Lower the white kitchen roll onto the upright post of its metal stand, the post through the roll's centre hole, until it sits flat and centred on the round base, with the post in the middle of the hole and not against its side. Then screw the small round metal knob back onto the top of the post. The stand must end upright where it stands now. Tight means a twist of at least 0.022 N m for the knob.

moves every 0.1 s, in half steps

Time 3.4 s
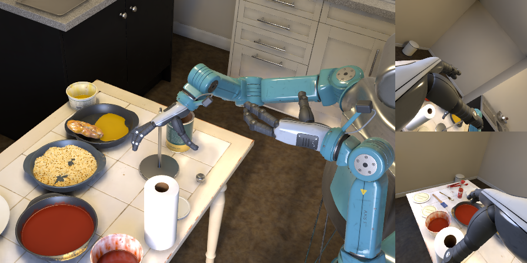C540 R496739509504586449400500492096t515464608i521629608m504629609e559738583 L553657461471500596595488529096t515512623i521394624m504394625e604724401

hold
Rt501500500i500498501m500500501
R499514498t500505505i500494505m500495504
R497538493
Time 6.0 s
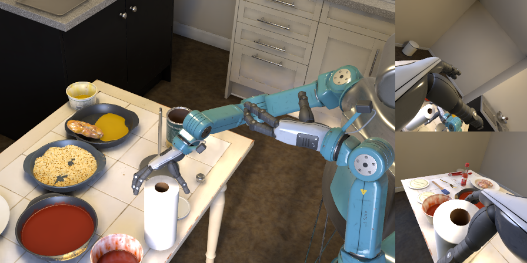C540 R495776506504586449400500492096t515475615i521618617m504619617e567755583 L553657461471500596595488529096t515512623i521394624m504394625e604724401

Ri500495504m500495504
Rt500500501i500494503m500495503
Rt500497498i500494503m500495503
Ri500493504m500495503
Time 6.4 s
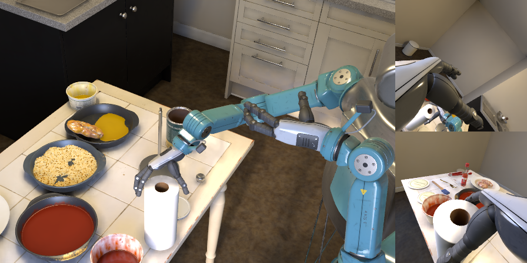C540 R495776506504586449400500492096t515475616i521611621m504613621e567755583 L553657461471500596595488529096t515512623i521394624m504394625e604724401

Ri500496503m500496503
Ri500501499m500495503
Rm500495503
Rm500495502
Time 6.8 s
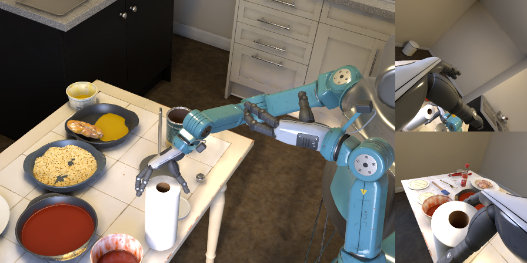C540 R495776506504586449400500492096t516474615i521611622m504608624e567754583 L554657461471500596595488529096t515512623i521394624m504394625e604724401

Ri500501499m500495501
Rm500495500
Rm500495500
Rm500495500
